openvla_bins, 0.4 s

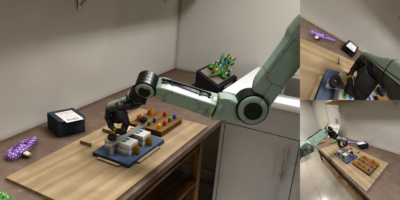R -125 118 1408, -10 92 39, -63 -36 69, 1, tips 22 41 128, 25 67 130, 8 54 76, -13 52 67. Base. Camera 1477, 5 -94 -33

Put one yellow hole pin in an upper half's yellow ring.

127 139 132 128 128 129 1 128 128 128 128 128 128 128 128 128 128 128 128 128 128 128
